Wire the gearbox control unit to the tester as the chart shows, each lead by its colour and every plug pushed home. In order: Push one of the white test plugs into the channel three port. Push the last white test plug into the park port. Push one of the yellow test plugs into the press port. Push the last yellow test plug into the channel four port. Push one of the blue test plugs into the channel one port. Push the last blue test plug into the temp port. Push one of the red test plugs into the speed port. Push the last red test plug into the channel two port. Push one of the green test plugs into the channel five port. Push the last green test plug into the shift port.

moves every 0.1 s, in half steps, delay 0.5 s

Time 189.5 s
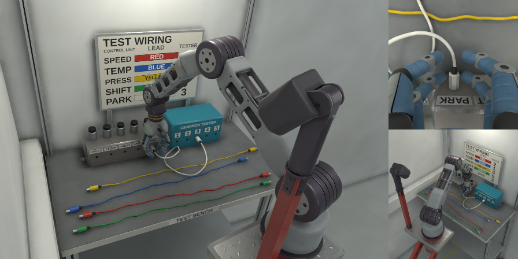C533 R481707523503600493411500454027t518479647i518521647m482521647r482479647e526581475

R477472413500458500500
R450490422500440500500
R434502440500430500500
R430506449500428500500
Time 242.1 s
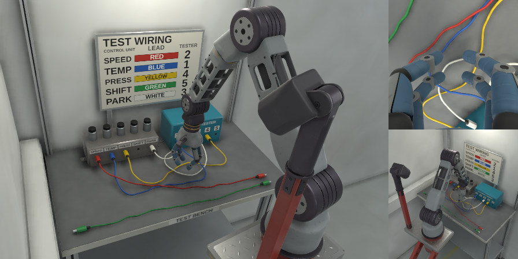C533 R520698499496600495417500556027t518478646i518522647m482521646r482479647e551553463

R629502516501532498500
R611502516501522498500
R596502513500512498500
R579502511500506498500
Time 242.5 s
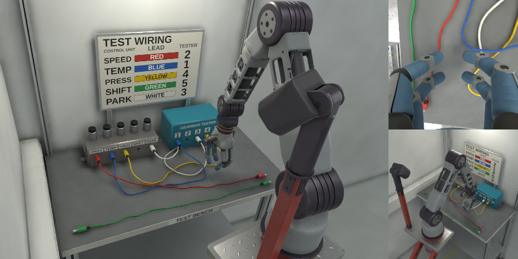C533 R550699503495600496445500583027t518478646i518522647m482521646r482479647e568551467

R562502509
R539502507
R519500503
hold
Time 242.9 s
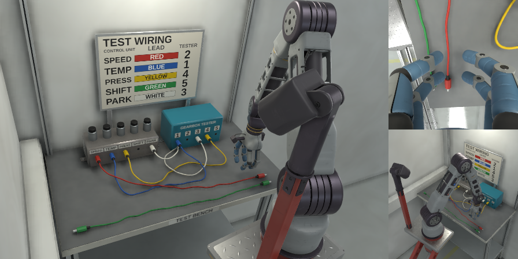C533 R574699506495600498463500593027t518478646i518522647m482521646r482479647e582550469

hold
hold
R498520500
R497542503
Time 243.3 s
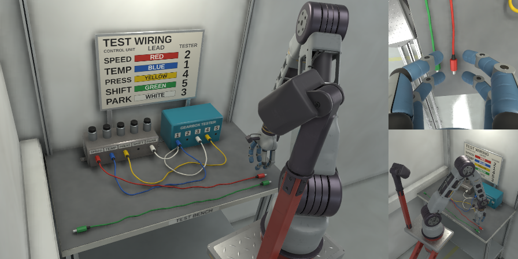C533 R585700508495600498465500594027t518478646i518522647m482521646r482479647e588551470

R497560503500498500500
R499560502
R500556502
R500546502t500501500i500497500m500499500r500502500
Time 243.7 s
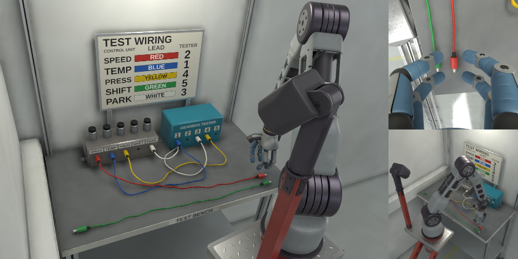C533 R586700508495600498465500594027t518478646i518522647m482521646r482479647e588551471

R500534500t500504500i500494500m500496500r500505500
R500522498i500495500
R500512500t500504501m500496501r500504500
Rt500503499i500494498m500495499r500506498
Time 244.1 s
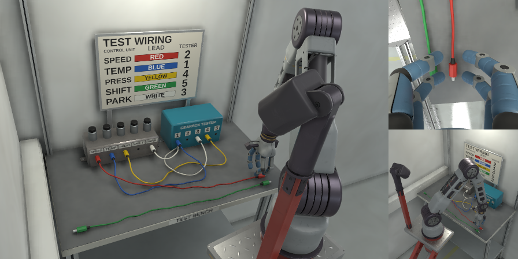C533 R585711508495600498464500593027t518478646i518522647m482521646r482479647e588560480

Rt500510496i500484493m500485494r500516494
Rt500517493i500474488m500476489r500526489
Rt500523488i500467480m500466480r500534480
Rt500525485i500465475m500458472r500541472
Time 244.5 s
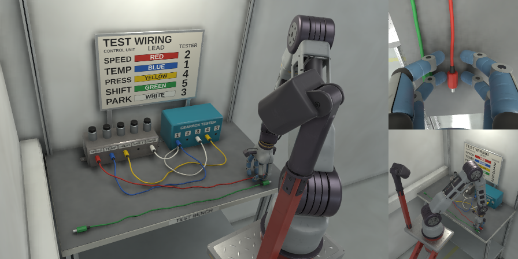C533 R585717508495600498464500593019t518482646i518517647m482518646r482483647e588563484

Rt500525485r500541472
hold
hold
R500478500
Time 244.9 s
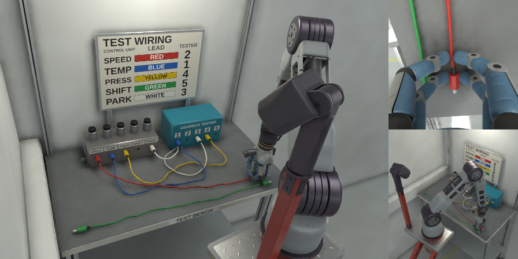C533 R585718508495600498464500593000t519490644i518506643m482515645r482488645e588564484

R498452500500498500500
R494424501500488500500
R484414504500476500500
R456424513500458498500
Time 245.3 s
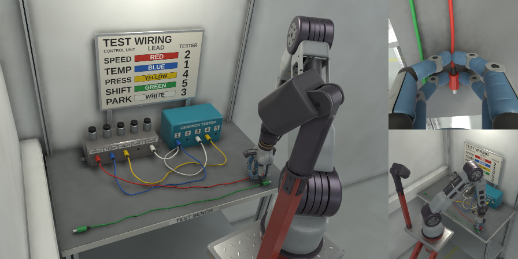C533 R585718508495600498464500593000t519491644i518506643m482514645r482488645e588564484

R426448524500444498500
R411476532500436498500
R413490530500436500500
R416500529500436500500
